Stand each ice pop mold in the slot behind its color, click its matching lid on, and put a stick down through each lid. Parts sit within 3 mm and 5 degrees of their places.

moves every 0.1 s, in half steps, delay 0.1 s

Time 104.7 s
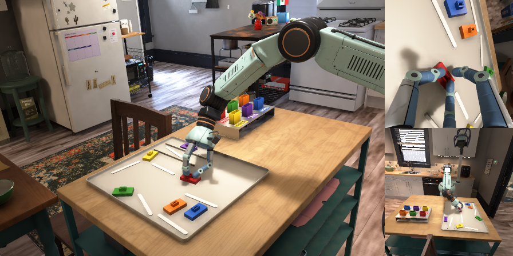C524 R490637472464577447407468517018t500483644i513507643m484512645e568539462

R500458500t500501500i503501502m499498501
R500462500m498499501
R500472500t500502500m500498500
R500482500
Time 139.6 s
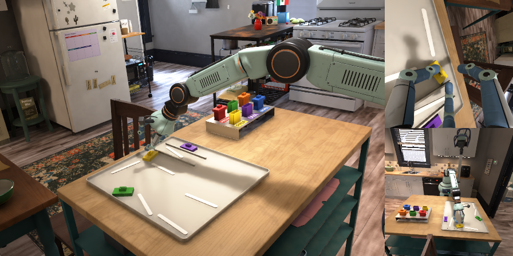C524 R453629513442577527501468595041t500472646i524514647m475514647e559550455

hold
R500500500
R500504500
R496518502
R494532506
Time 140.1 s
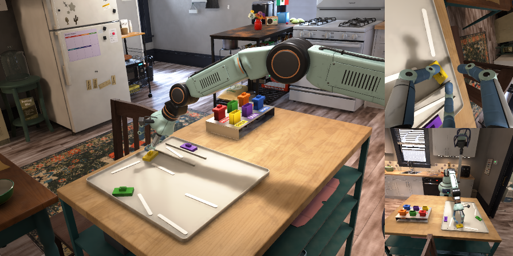C524 R453629513442577527501468595041t500472646i524514647m475514647e559550455

R495538504
R497532501
R500518500
hold
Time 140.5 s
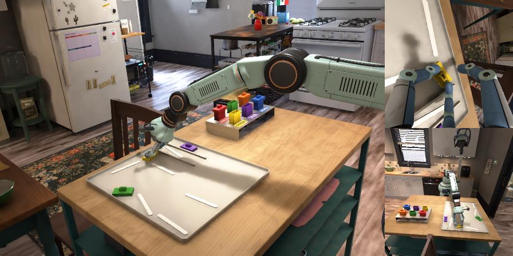C524 R452636514442577527501468595040t500472646i524514647m475514647e558557455

R500506500
Rt500503501i495497500m504497500
hold
Rt500503501m504497500
Rt500504500i495497500m504497500
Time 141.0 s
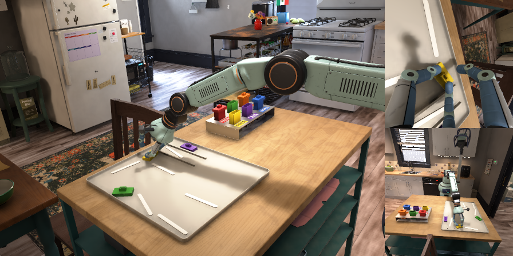C524 R452636514442577527502468595034t500476646i522512647m478513647e558557455

Rt500505500m500499500
Rt500502499i497498498m504497498
Rt500503498i494497496m507496496
Ri495497497m506496497
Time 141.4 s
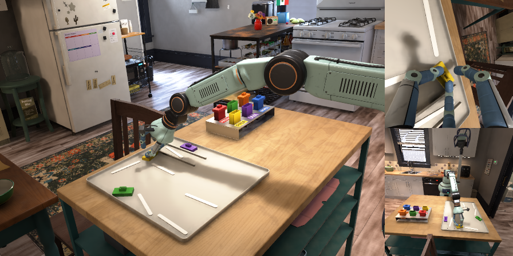C524 R452636514442577527502468595025t500480646i517510647m481512646e558557456

R500498500t500501500i498499499m503498499
R500490500
R500478500
R500466500i501500501m500499500
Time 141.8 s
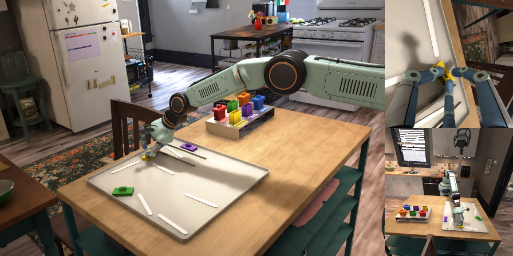C524 R452636514442577527501468595020t500480646i513508644m484510645e558557455

R500458500m500498500
R500462500t500502499
R500470500i499500500m501498500
R500482500
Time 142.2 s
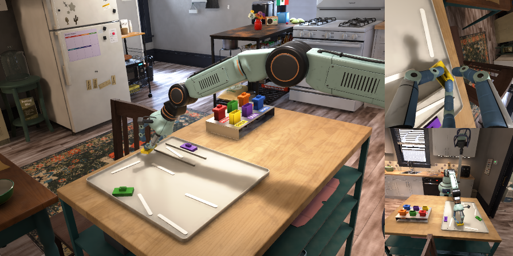C524 R452628514442577527502468595021t500480646i514508645m483510645e559552455

R500492500
R500496500t500501500m502498499
hold
hold
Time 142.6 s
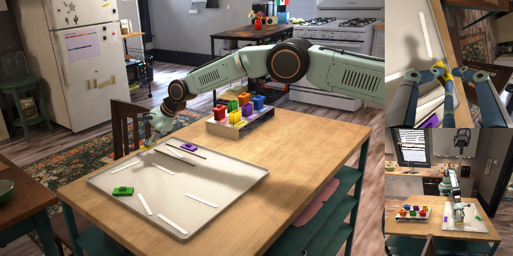C524 R452625514442577527501468595020t500481645i513508645m483510646e559550455

Rt500502499
R503496502
R521474512
R542452523500502500500t500502500m502498499
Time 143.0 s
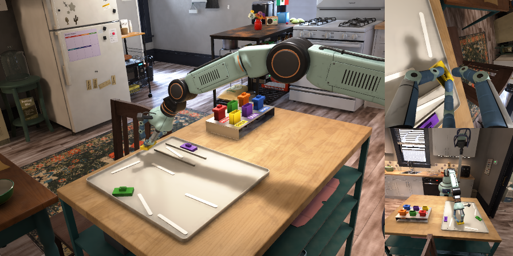C524 R453625514442577527501468595020t500481645i513508645m483510646e559549455

R567450532500504500500
R582464542500506500500
R593474548500508500500m503498499
R594480549500510500500
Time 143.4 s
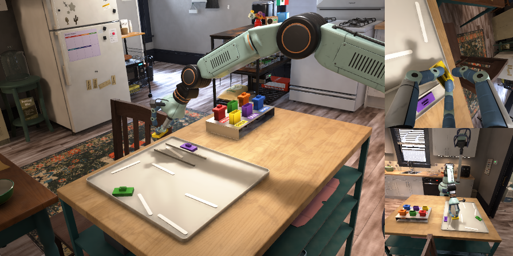C524 R466616521442576529504467594020t500481646i513508645m483510646e567534457

R596484550502510501500
R594486549502510501500t500503499i499499500
R595488547500512500500
R597488548500512500500
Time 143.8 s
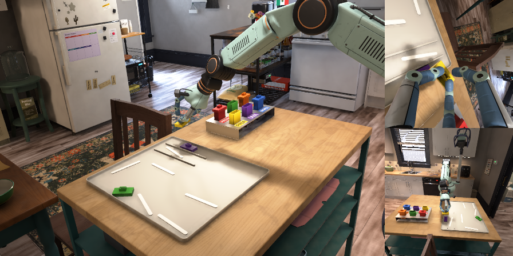C524 R486612532443575534511467594019t500481646i513508645m484510646e577522460

R596488550502510501500
R596486550502510501500
R597488548502510501500
R594490546500510500500
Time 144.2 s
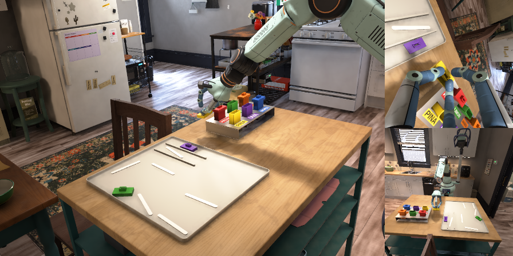C524 R508609543446574539520466592018t500481646i512507645m484510646e588514463

R594492549500508500500
R593496548502506501500
R569508533502504501500m502496499
R543518521501504498500
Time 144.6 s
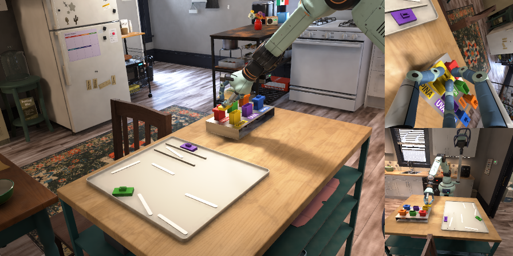C524 R528607553447574542525466591018t500481646i512507645m484510646e597510467

R522520510
R510510506
hold
hold
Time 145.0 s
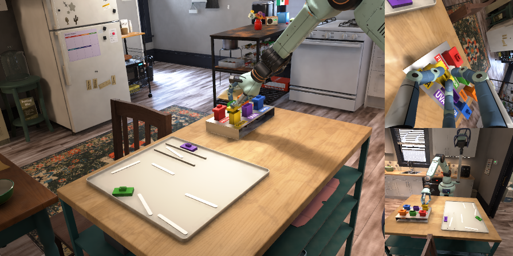C524 R534610556449574544526465590019t500481646i512507645m483510646e599511469

hold
hold
hold
R503510499498500503500
R504520498500500504500
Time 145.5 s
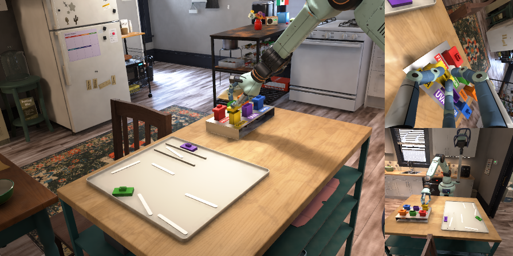C524 R534610556449574544526465590019t500481646i512507645m483510646e599511469

R504518498501500503500
R501512498
R500510500
R500512500
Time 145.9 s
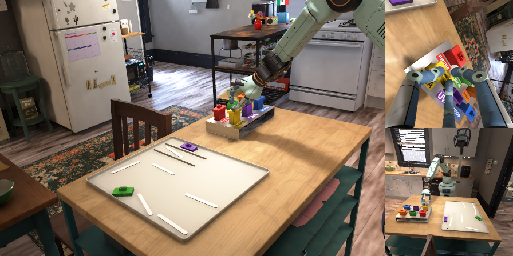C524 R535614556447573544527466590019t500481646i512507645m483510646e599512470

R500514500
R498518499
R500524500
R500528500
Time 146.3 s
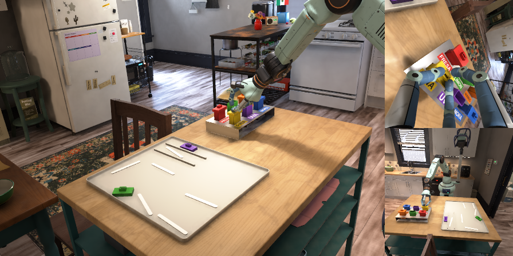C524 R535616556447573544527466590018t500483645i512507645m484511646e599514471

R502532501i498499499m504495498
R501536503t500500501i497499499m504493498
Rt500500501i497498499m505491498
Rt500499501i497498498m505490497
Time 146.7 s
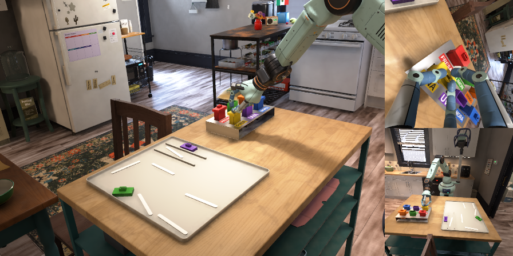C524 R535617555446572544528466590015t500487643i511506644m486516645e598514472

R503522506i498499499
R503510506t500499501m505493498
R500498507t500500501i501500501m501497500
R501492505t500499500i502501501m499501500
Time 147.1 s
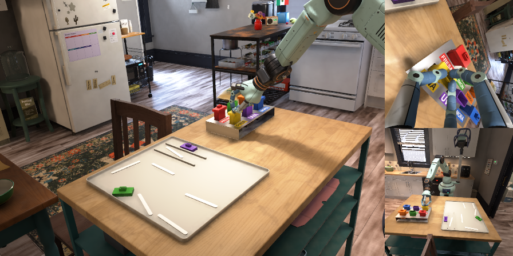C524 R535617555447572544528466590013t500487643i508505643m486516645e599514471

R500490504500500500500t500498500i504502501m497503500
R499490502t500496499i506503500m496504499
R500490500t500489502i512507502m491502501
R500490500t500489503i511507503m493498501
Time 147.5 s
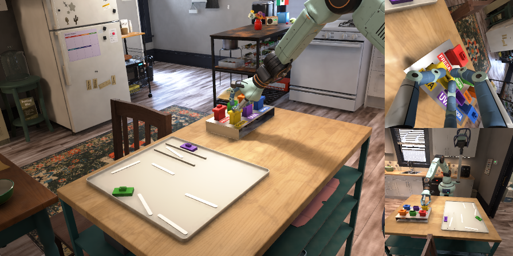C524 R535615556447573544528466590019t500484643i512506644m484518645e599513471

R500490500t500491503i509506503
R498492499i505503501m498497500
R498494499i503502500
R500494500t500498500i502501500m499499500
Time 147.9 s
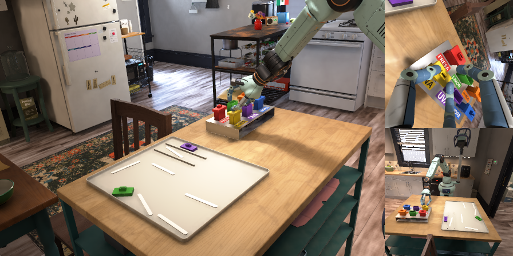C524 R535613556447573544528466590038t500473646i523513646m477516646e599512470

R500494500
R500496500m499499500
R500496500
hold
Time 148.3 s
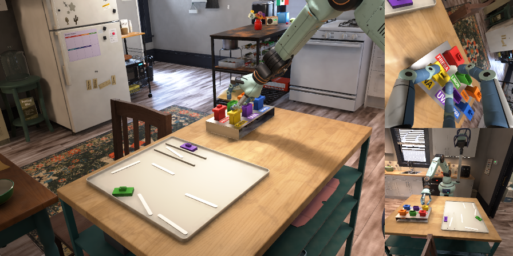C524 R535611556447573544528466590040t500471646i524514646m476515646e600511470

hold
hold
R481480484500496500500t500504500i496498500m504498500
R458464468498490499500
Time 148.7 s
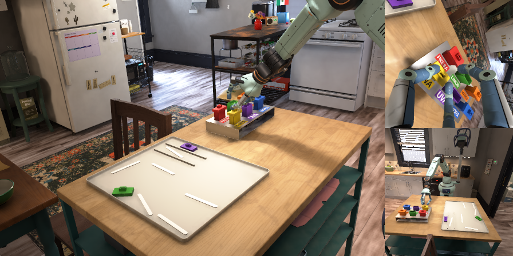C524 R535611556447573543527466590040t500471646i524514646m475514646e600511469

R434476454499484497500t500504500i496498500
R419508448499478497500t500504500i496498500m504498500
R410526447499472497500t500504500i496498500m504498500
R409536446499468497500t500504500i496497500
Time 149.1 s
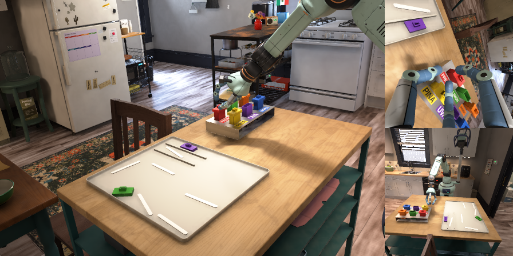C524 R519608545443574535514466593030t500477646i520512646m480512646e596510466

R412538448499466497500t500504500i496497500m504498500
R413542447498466496500t500504500i496497500m504498500
R417546449498470496500t500504500i496498500m504498500
R420548451498474499500t500504500i496498500m504498500
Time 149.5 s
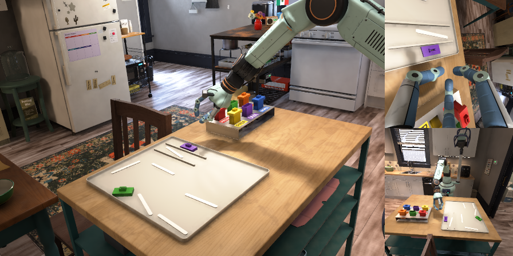C524 R500617533438576520490467594020t500482646i515509647m484509646e586519466

R440550464500482500500t500504500i496498500m504497500
R466544480500492500500t500504500i496498500m504497500
R484530491t500504500i496497500m504497500
R493516496500498500500t500504500i496497500m504498500
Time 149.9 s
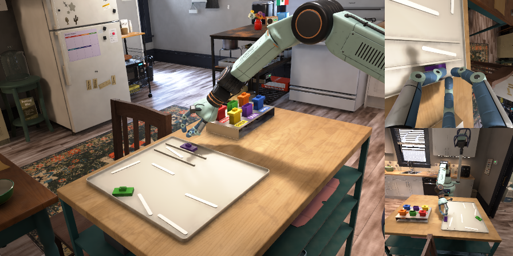C524 R488627526437577512479468592010t500487646i511506647m489506647e578529467

Rt500504500i495497500m504498500
Rt500504500i495498500m504498500
Rt500504501i496498500m504497500
Rt500504501m504497500
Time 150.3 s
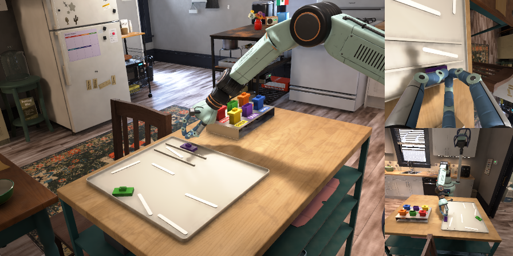C524 R488628526437577512478468592001t500491646i507504647m492504647e577531467

R500504500t500502500i497498499m502499499
R502518501t500505497i492496496m507496496
R502534501t500505497m507496496
R502538501499502502500
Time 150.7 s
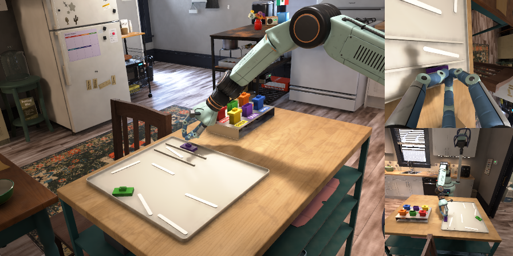C524 R488631526437577512478468592000t500492647i506504648m493504647e577532468

R500534500t500505498i493496496m507496497
R500520500
R502510497t500506497i490494495m507495496
R511508490t500509495i485492492m511492493
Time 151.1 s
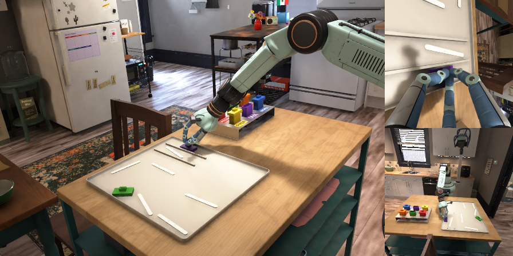C524 R488635526436576512479468592000t500493647i507504648m495504647e576536469

R520508482t500510495i484491491m512491492
R531508472i484491490
R536508466i485492490
R539508465
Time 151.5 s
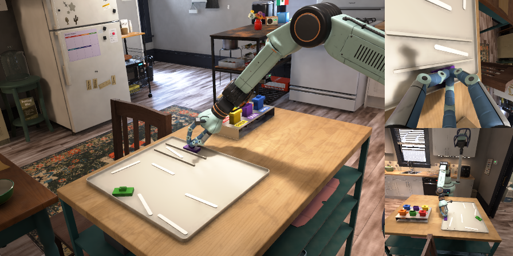C524 R493636522436576513479467592000t500494647i507504649m496505647e577532468

R539506465
R537506464
R537506464
R533506468
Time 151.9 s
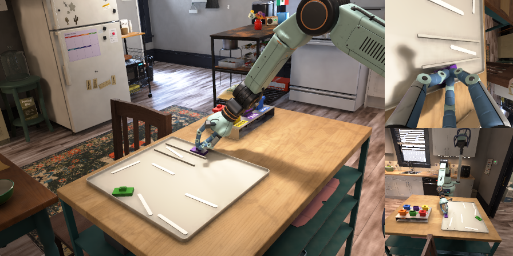C524 R501636514436576513479467592000t500494647i507503648m496505647e580524466

R527506474
R516506484
R507504492
R502498497t500503498i492496496m504495497
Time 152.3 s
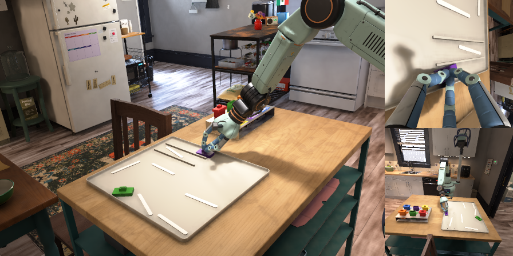C524 R506636510436576513479468592000t500494647i507503648m496505647e582520464

R499490497i493496496m503495497
R498478499t500499499i498498497m499498498
R498470499t500492499i506503498m493503499
R500470500t500488500i511506499m488506500
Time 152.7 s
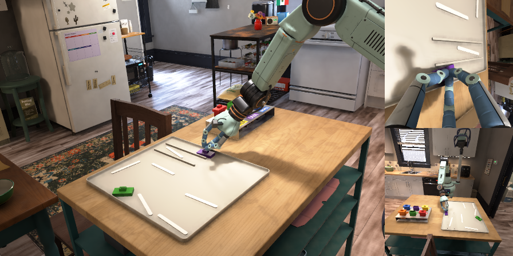C524 R506633510437576512479468592000t500492647i507503648m494504647e583518463

R500474500t500489500i511507500
R500482500
R500490500i503503500
R500496500i501501500
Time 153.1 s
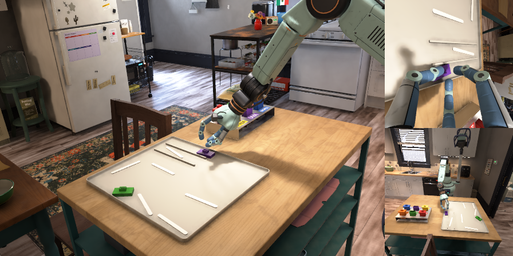C524 R506628510437576512479468592024t500480647i518510647m483510647e584515461

Ri499500500
hold
hold
R496494500502524492500t500492500i507504500m493504500
R494488499505546487500
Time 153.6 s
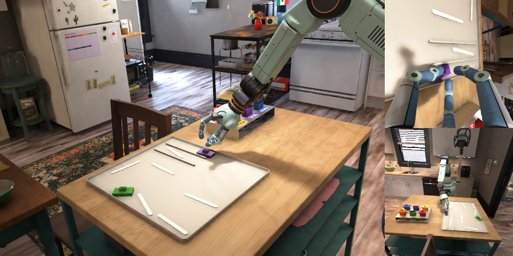C524 R506628510437577514481468593025t500480646i517510647m482510647e585515461

R496490495504542489500
R498496499503528495500
R499498502502522497500
R499500497500520496500
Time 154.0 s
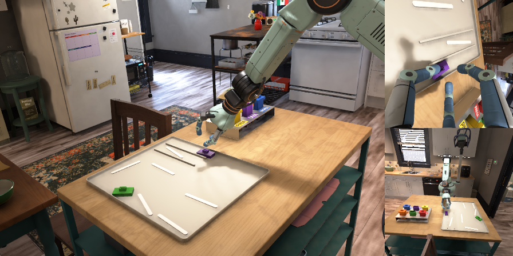C524 R505626511449580531505466594040t500472647i524514647m476514647e582511454

R500500496501518494500
R496496500504518498500
R496494502504520498500
R497498501504520498500
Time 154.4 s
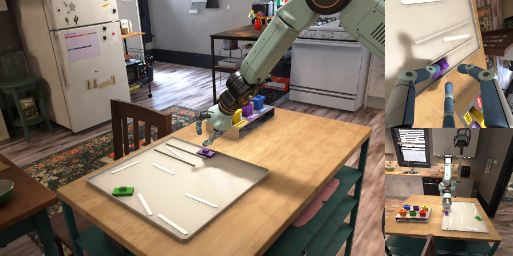C524 R505625510456581539517465592040t500472647i524514647m475514647e580511452

R497498498504524498500
R494496499508546495500
R492494498513572494500
R490496497516584496500
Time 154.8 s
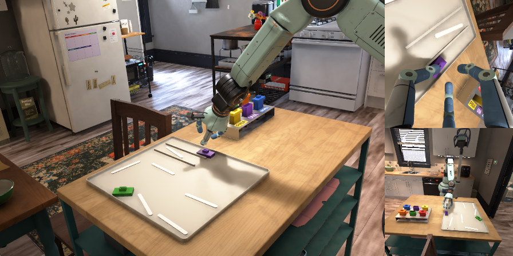C524 R505624511472580553541460582040t500472646i524514647m475514647e576512448

R489496498518588501500
R491498499519590507500
R491500499520588509500
R493504500519584511500
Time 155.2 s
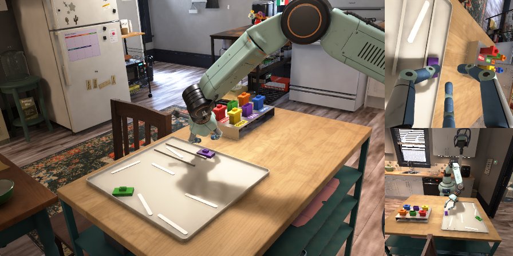C524 R504623511511572568582454535040t500472646i524514647m475514647e563525442

R495508501518578513500
R497518501513556513500
R499524502509534508500
R501518503505518503500
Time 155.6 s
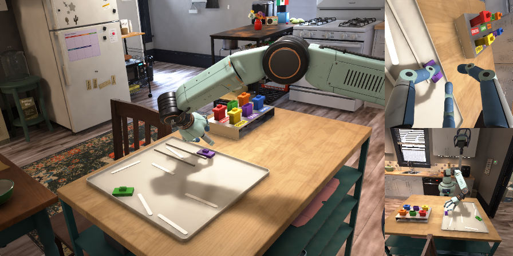C524 R503626511538567563591461487040t500472646i524514647m475514647e554546442

R500512500503510502500
hold
hold
hold
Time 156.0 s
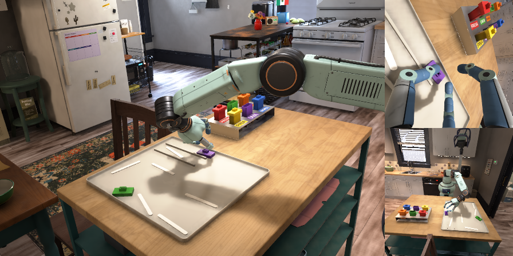C524 R504628511541567562591463479040t500472646i524514647m475514647e552554443

R500520507500502500500
R501540514500504500500
R503548511
R501538503
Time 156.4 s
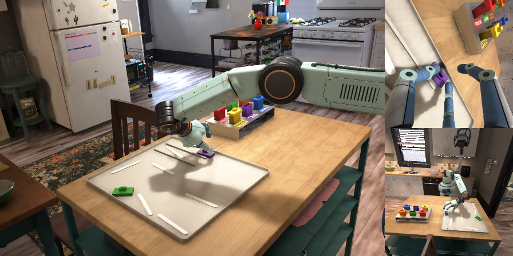C524 R504633513543567561590463478040t500472646i524514647m475514647e552559444

R500522500
hold
Rt500503501i495497500m504496500
hold
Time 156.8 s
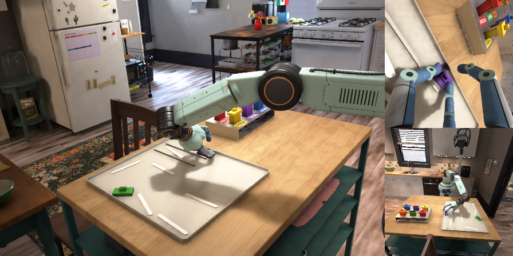C524 R504636513542566562590463478038t500474645i524514647m477515647e551563444

hold
Rt500503501i495497500m499499500
Rt500499500i498499499m501497499
Rt500502499i494497497m506495497
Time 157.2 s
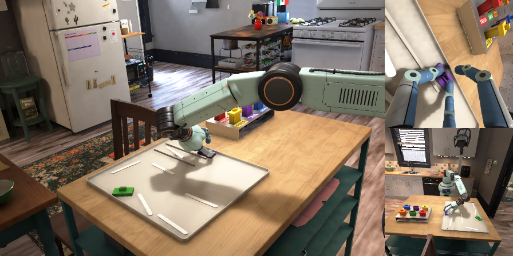C524 R503636513542567562590463478027t500480646i519511647m480513647e551563444

Rt500503498i493496496m508493496
Rm507494497
R500498500t500502500m506495498
R500486500t500502500
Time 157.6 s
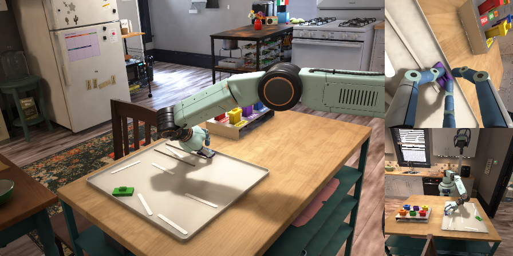C524 R504637513542567561590463478018t500482644i512507643m484511645e551563444

R500472500t500501500i501501501m502498499
R500460500t500501500i503502502m499499500
R500460500
R500466500t500502500i501501501m500498500
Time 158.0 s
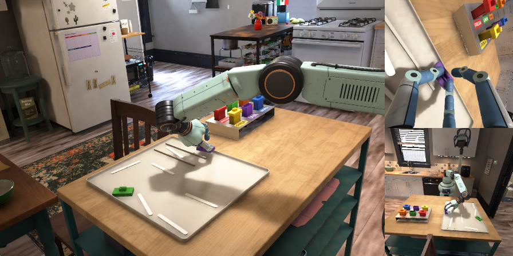C524 R504631513542567561590463478020t500481645i513508644m484511645e552559444

R500476500m501498500
R500486500
R500494500i499499500m503497499
Rt500502499
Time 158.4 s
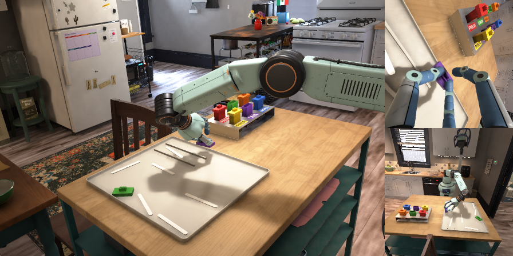C524 R504626513542567561590463478020t500481646i514508645m483511646e552555444

hold
hold
R518476525498492499500
R538452550498480496500
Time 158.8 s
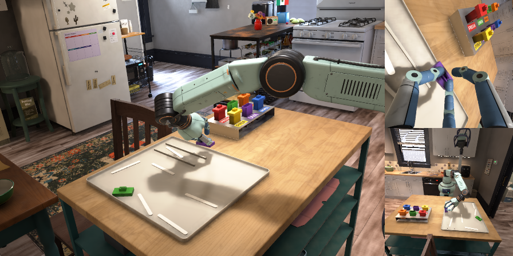C524 R504626514542567562590463479019t500481646i513507645m484510646e552555444

R555442567494466494500
R562446576491452495500
R566446581490440497500
R568450582491434499500
